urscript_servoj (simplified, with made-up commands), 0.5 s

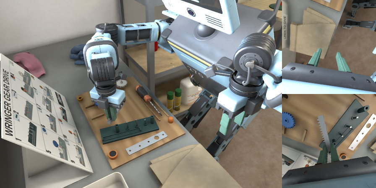R joints 133 14 -88 81 97 -96 33, 557 -36 890, 0 0 -100, -55 83 0, 11. L joints 148 67 -73 123 121 -115 -25, 364 310 1027, 0 0 -100, -100 0 0, 48. Torso joints 283. Base. Camera 766 516 1466, -41 -66 -64, -83 56 -4
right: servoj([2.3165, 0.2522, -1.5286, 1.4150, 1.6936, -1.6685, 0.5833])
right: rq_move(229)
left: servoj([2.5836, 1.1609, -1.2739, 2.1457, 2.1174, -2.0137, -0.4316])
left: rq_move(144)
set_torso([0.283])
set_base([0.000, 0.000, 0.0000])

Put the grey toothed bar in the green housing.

right: servoj([2.3279, 0.1430, -1.5704, 1.2574, 1.7082, -1.6402, 1.3730])
right: rq_move(237)
left: servoj([2.5808, 1.1622, -1.2750, 2.1476, 2.1156, -2.0114, -0.4323])
set_torso([0.284])
set_base([0.000, 0.000, 0.0001])
